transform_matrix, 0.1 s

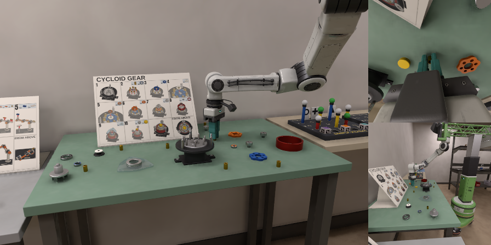R 759 171 21, 0 0 -100, 66 -75 0, 12. Base. Camera -263 546 389, 93 -23 -28, -24 -97 -1
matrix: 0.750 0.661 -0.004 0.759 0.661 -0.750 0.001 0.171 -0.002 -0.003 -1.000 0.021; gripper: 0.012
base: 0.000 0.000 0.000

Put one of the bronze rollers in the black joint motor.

matrix: 0.750 0.661 -0.004 0.758 0.661 -0.750 0.001 0.172 -0.002 -0.003 -1.000 0.032; gripper: 0.000
